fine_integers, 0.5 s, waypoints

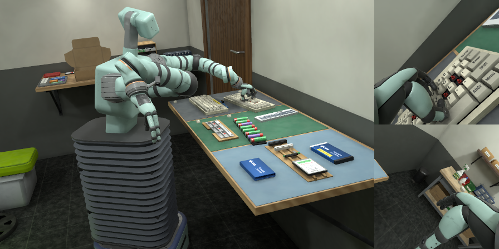R 381 -590 1051, 0 0 -100, 60 -80 0, 81, tips 13 -10 103, 18 89 104, 3 90 105. L 564 369 850, 11 10 -99, -74 -66 -14, 12, tips 14 -22 91, 15 -57 92, 5 -36 62. Base. Camera 744 -1460 1413, -27 90 -35, 96 25 -9
38111,-59045,105088,-29821,-9875,-4,8060,1266,-1035,10330,1780,8900,10427,341,8964,10528,56383,36930,84965,-27463,12293,-893,1240,1426,-2155,9139,1450,-5666,9170,518,-3644,6229,0,0,0

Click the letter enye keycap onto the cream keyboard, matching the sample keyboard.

37932,-59054,105208,-29828,-9875,-31,8060,1258,-1031,10331,1785,8896,10429,337,8960,10529,56004,44196,88600,-28400,11502,-404,1233,1493,-2199,9074,1458,-5636,9158,516,-3645,6241,-9,-2,-4
